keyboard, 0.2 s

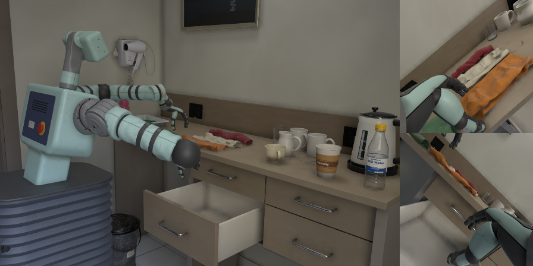R -36 473 1523, 20 93 30, 68 -35 64, 61, tips 13 2 104, 18 76 105, 3 76 105. L -89 333 1792, 16 99 -6, -73 7 -68, 62, tips 13 -2 105, 17 -76 106, 3 -77 105. Base. Camera 1259, 0 20 98, 100 -2 0

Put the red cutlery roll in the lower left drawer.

R> d7 r31 w23 k1 j3 x1 L> d1 w9 l1
